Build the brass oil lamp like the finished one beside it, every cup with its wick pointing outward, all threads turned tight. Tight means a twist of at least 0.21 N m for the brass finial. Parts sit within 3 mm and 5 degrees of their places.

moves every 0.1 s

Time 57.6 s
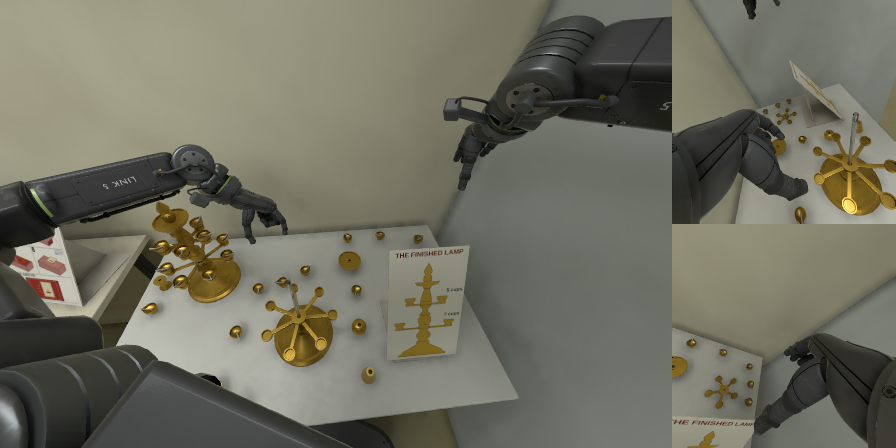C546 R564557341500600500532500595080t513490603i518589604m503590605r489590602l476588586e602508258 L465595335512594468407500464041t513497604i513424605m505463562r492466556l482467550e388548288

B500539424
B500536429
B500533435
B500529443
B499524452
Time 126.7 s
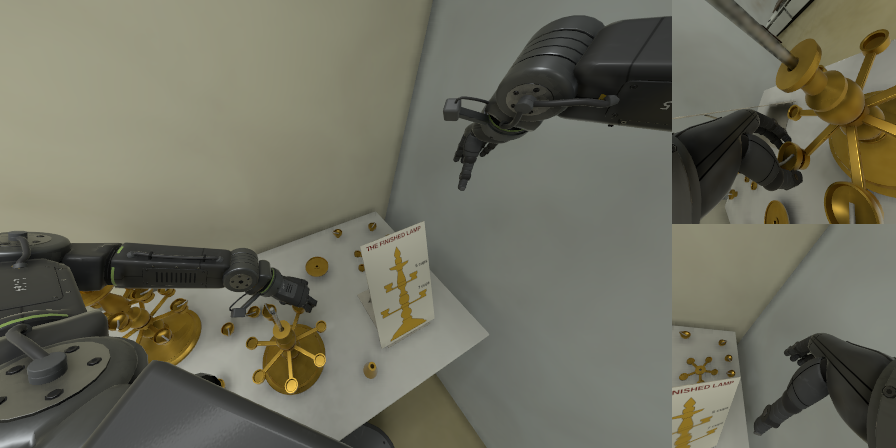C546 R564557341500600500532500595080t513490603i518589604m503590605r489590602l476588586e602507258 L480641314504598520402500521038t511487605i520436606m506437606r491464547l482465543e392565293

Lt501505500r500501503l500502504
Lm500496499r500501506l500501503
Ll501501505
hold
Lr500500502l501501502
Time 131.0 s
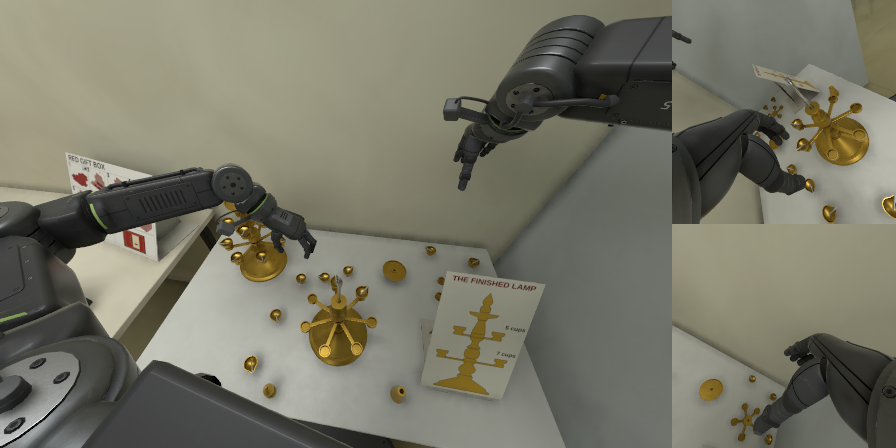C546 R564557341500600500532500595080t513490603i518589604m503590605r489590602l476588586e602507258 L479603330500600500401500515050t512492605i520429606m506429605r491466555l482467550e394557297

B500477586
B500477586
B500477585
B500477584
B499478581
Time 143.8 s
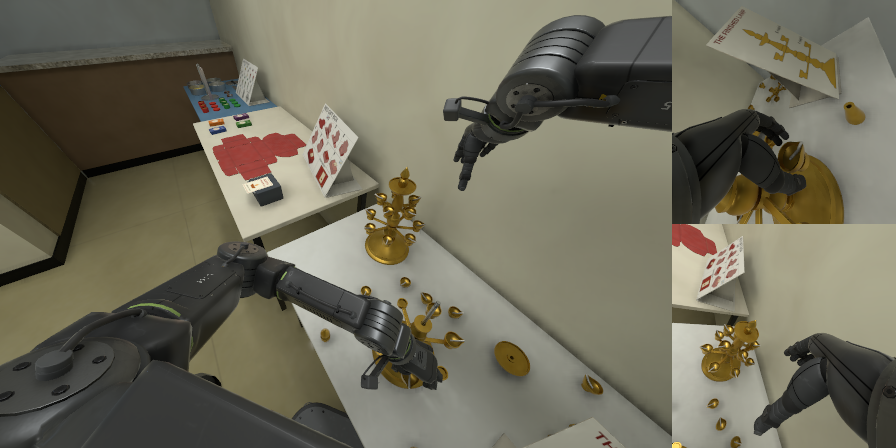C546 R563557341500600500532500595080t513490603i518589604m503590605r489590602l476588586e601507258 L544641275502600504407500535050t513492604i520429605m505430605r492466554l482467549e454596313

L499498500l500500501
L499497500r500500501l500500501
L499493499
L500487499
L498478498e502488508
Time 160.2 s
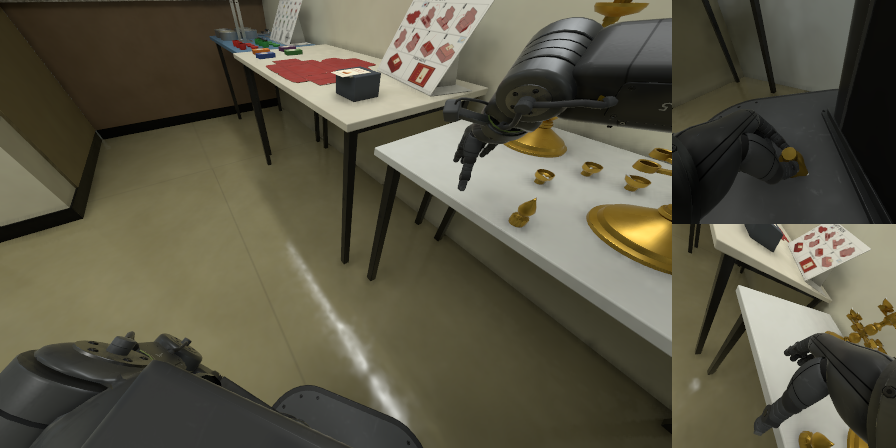C546 R564557341500600500532500595080t513490603i518589604m503590605r489590602l476588586e602507258 L505691221499585447400500502007t513475604i513448605m505463560r492466554l482467549e424618274

L500488501t501484495m500500497r500500498
L500482504r500500498l500500498
L500476508m500500497r500500498l500500498
L500472513e491491515
L500475513t502484495m500500498r500500498l500500498
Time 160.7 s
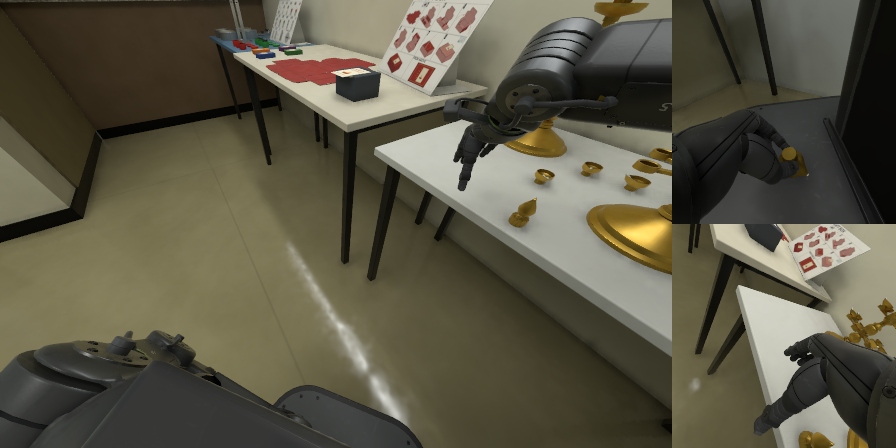C546 R564557341500600500532500595080t513490603i518589604m503590605r489590602l476588586e602507258 L505683223499585447400500501007t513475604i513448605m505463556r492466551l482467546e421616276

L500484509m500500498r500500498
hold
hold
Lm500499498r500499499l500499499
hold
L501499502501500499500
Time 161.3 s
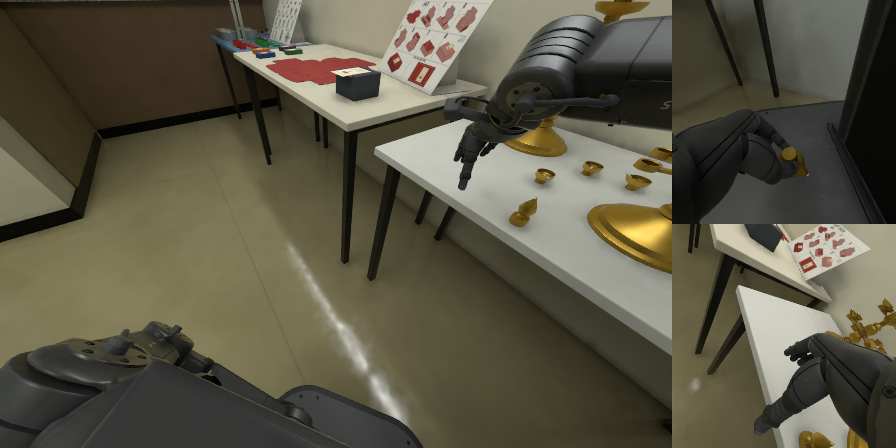C546 R564556341500600500532500595080t513490603i518589604m503590605r489590602l476588586e602507258 L505679226499585447400500502007t513475604i513448605m505462553r492465548l482466544e420614278

L502498513506503499500
L503497525512505498500r499499499l500499499
L504496534517508498500
L504495539520509498500
L505494539521509498500
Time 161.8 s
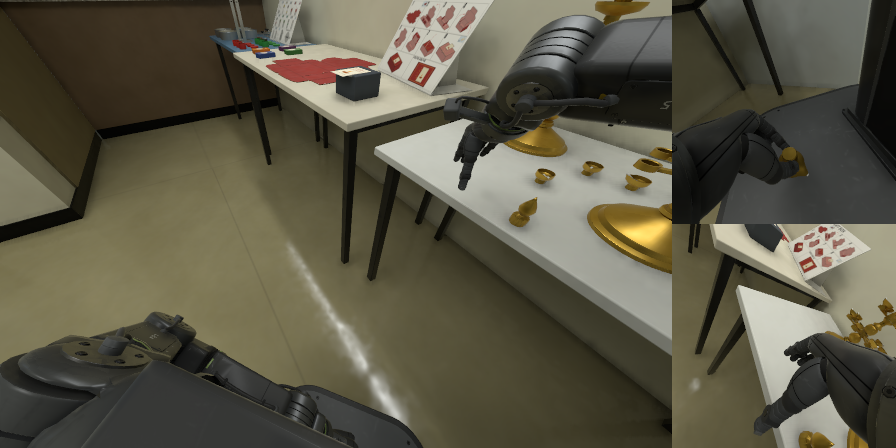C546 R564557341500600500532500595080t513490603i518589604m503590605r489590602l476588586e602507258 L507678237498593464401502510007t513475604i513448605m505462552r491465547l482465543e420612282

L505494539521509498500
L506493537521509498500
L507493536521509498500
L507492535521509497500
L508491534521509497500
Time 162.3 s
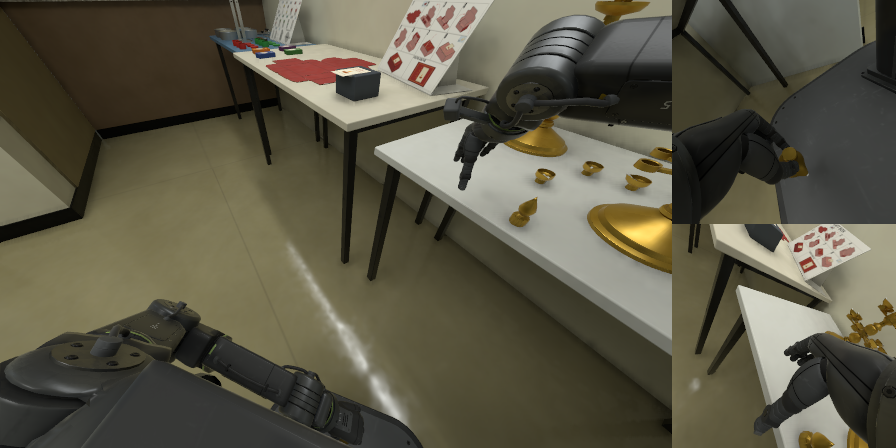C546 R564556341500600500532500595080t513490603i518589604m503590605r489590602l476588586e602507258 L509676253498600492403500523007t513475604i513448605m505462552r491465547l482465543e422610288

L508491532521509497500
L508490531521509498500
L509490530521509498500
L509489529522509498500
L510488528522509498500
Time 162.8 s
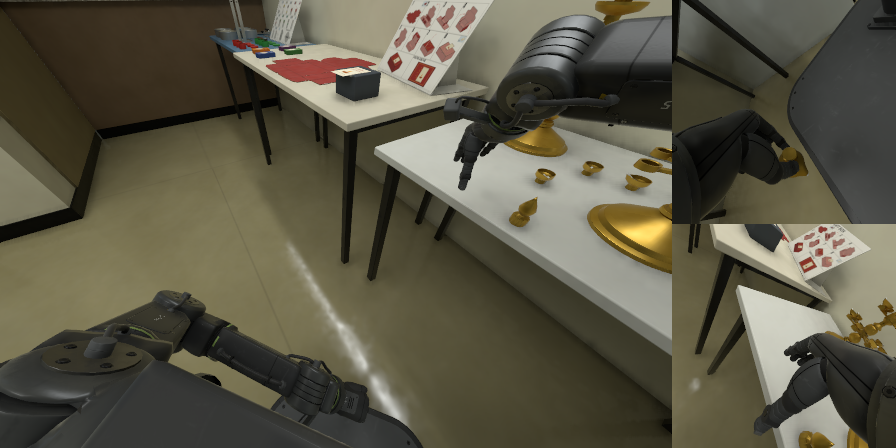C546 R564556341500600500532500595080t513490603i518589604m503590605r489590602l476588586e602507258 L513672266503598521406495535007t513475604i513448605m505462552r491465547l482465543e424608292

L510488526521509498500e508495511
L510487526521509498500
L510487524521510497500
L511486523521510497500
L512485522521510497500
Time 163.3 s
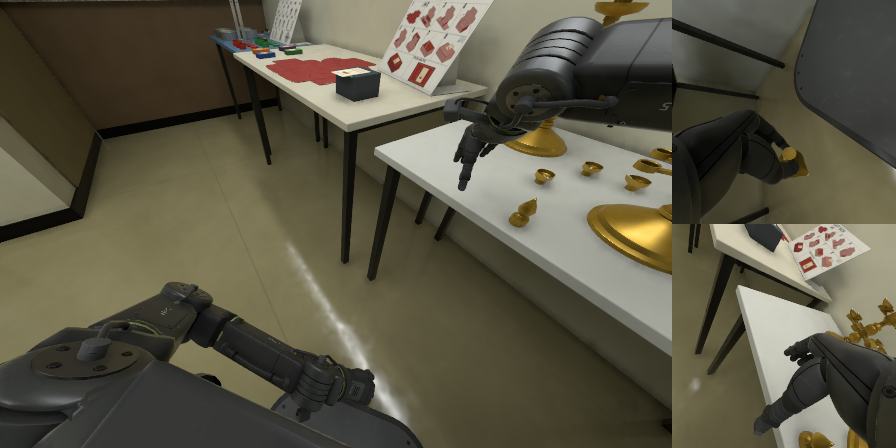C546 R564557341500600500532500595080t513490603i518589604m503590605r489590602l476588586e602507258 L518667278511587548411487544007t513475604i513448605m505462552r491465547l482465543e426607295

L513485521521509498500
L513484520521509498500
L513484519521509497500
L513483518522509497500
L514483517522509497500
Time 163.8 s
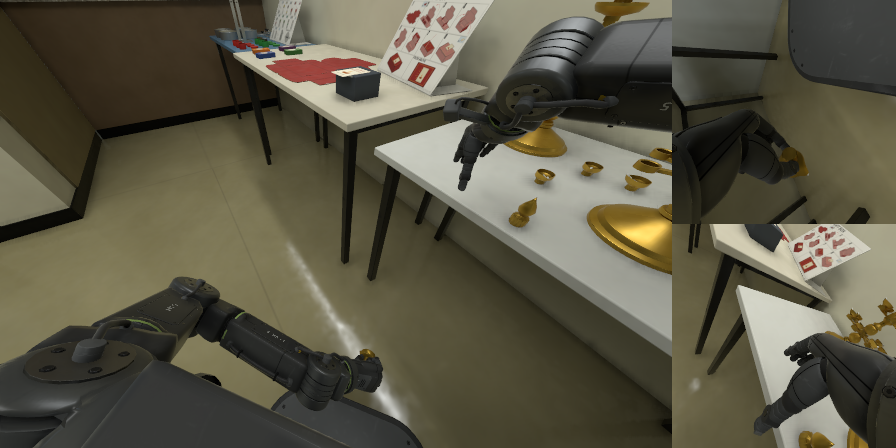C546 R564557341500600500532500595080t513490603i518589604m503590605r489590602l476588586e602507258 L523660286522569569417476550007t513475604i513448605m505462552r491465547l482465543e429606298

L515482516522509498500
L515481515521509498500
L515481513521509498500e511497509
L516480512521509497500e512497509
L517479512521509497500
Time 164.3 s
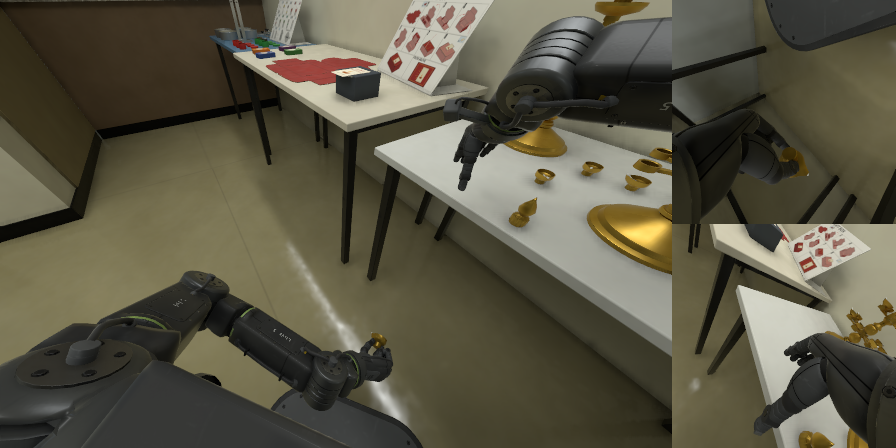C546 R564557341500600500532500595080t513490603i518589604m503590605r489590602l476588586e602507258 L530651293533546582422464551007t513475604i513448605m505462552r491465547l482465543e434605301

L517479511521509497500
L517478510521509497500
L518477508521509498500
L518476508521509498500
L519476507521509498500
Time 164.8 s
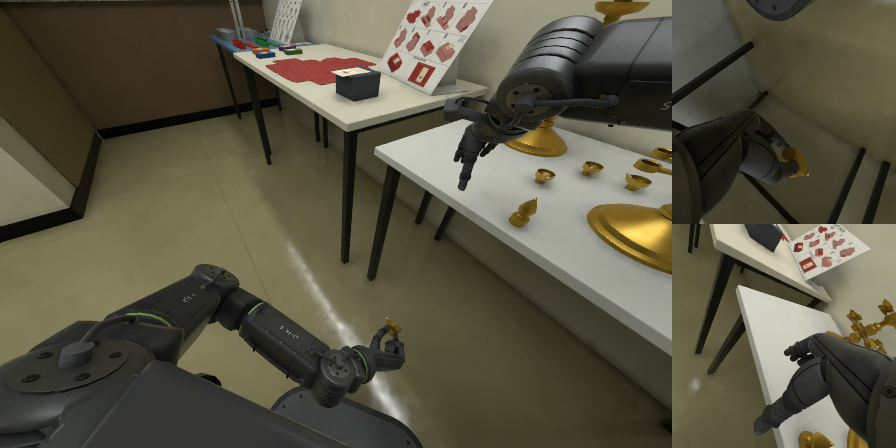C546 R564557341500600500532500595080t513490603i518589604m503590605r489590602l476588586e602507258 L538642297545520587427452549007t513475604i513448605m505462552r491465547l482465543e438604304

L519475506521510497500
L520474505521510497500
L520474503521509497500e516492511
L521474502521509497500
L520475502520508498500
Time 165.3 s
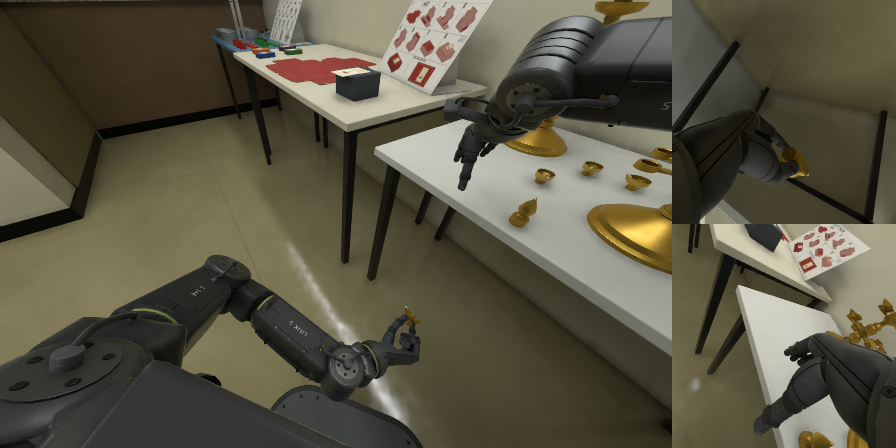C546 R564557341500600500532500595080t513490603i518589604m503590605r489590602l476588586e602507258 L546631298557493582431441543007t513475604i513448605m505462552r491465547l482465543e444602308

L514481501514506498500
hold
hold
L501498499
hold
hold
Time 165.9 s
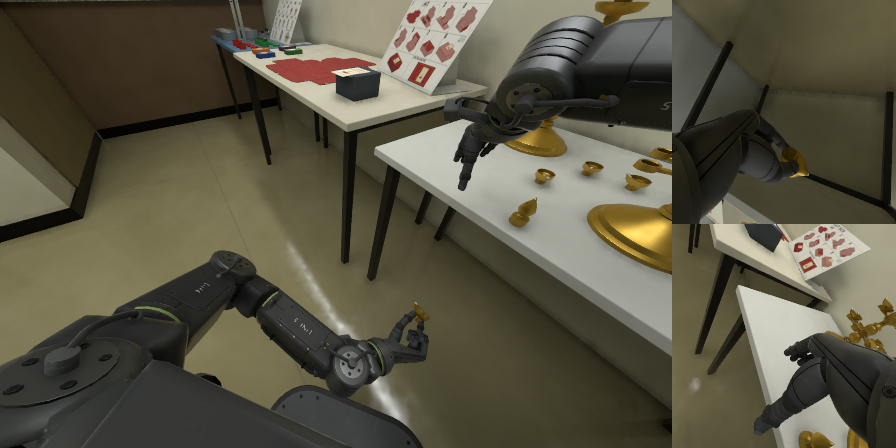C546 R564557341500600500532500595080t513490603i518589604m503590605r489590602l476588586e602507258 L549627298560485579432438540007t513475604i513448605m505462552r491465547l482465543e447600309

hold
R499496499 L499497500
R499493499e499494501 L499493500e500493501
R499488499e499489501 L500488500e500488500
R500484499e500484501 L500484499e501483500
R500480499e500480501 L500480499e500479500
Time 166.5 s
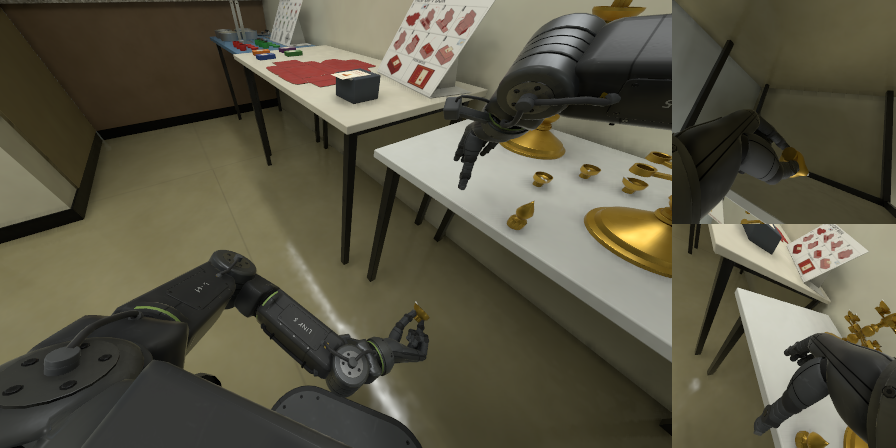C546 R563556341500600500532500595080t513490603i518589604m503590605r489590602l476588586e602507258 L549626299560485579432438540007t513475604i513448605m505462552r491465547l482465543e447600309

R500476499e500477501 L500476499e500476500
R499472499e499474501 L500472500e500473500
R499468499e499472501 L500468499e500471501
R499466500e499471500 L499466499t503484495r500499499e500470502
R500468500e499472501 L499468500e500471501
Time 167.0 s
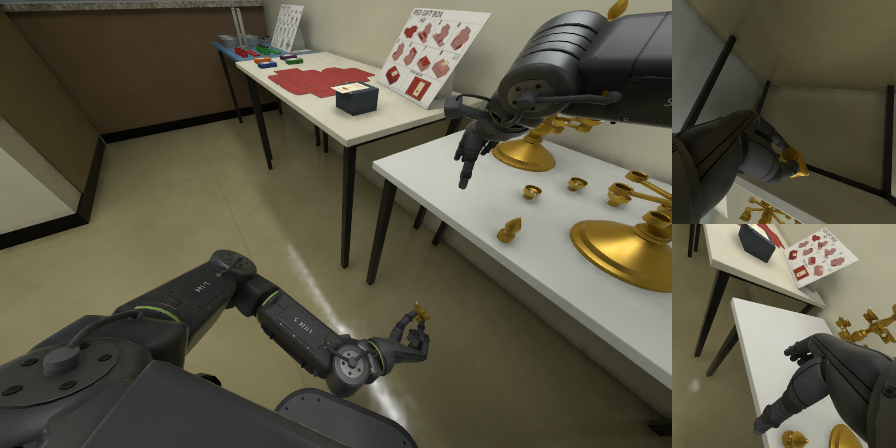C546 R563556341500600500532500595080t513490603i518589604m503590605r489590602l476588586e601507258 L549626298560485579432438540007t513475604i513448605m505462552r491464547l482465543e447600310

R500469500e499473501 L499470500e500471501
R500471499e500473501 L500471500e500472500
R499471499e500473501 L500471499e500472500
R499472499e500473501 L500471499e500472500
R499471499e500473501 L500471499e500472500
